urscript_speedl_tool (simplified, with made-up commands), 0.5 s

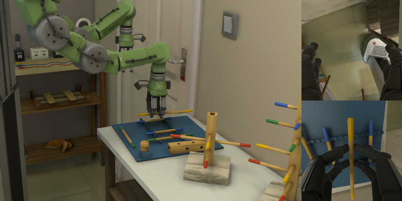R 35 628 1547, -3 99 11, -28 -12 95, 4, tips 18 -11 146, 18 10 146, -18 9 146, -18 -11 146. L -101 525 1869, 0 100 0, 14 0 -99, 126, tips 18 74 147, 18 -74 147, -18 -74 147, -18 74 147. Base. Camera 712, 1 35 94, 100 -3 0

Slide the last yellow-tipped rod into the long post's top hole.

right: speedl(in_tool([0.077, -0.199, -0.100, 0.10, -0.04, 0.43]), a=5)
right: rq_move(255)
right: set_thumb([0.000, 0.000, 0.000])
right: set_index([0.000, 0.000, 0.000])
right: set_middle([0.000, 0.000, 0.000])
right: set_ring([0.000, 0.000, 0.000])
left: speedl(in_tool([0.000, 0.001, 0.000, 0.00, 0.00, 0.00]), a=5)
left: rq_move(0)
left: set_thumb([0.000, 0.000, 0.000])
left: set_index([0.000, 0.000, 0.000])
left: set_middle([0.000, 0.000, 0.000])
left: set_ring([0.000, 0.000, 0.000])
set_base([0.000, 0.000, 0.000])
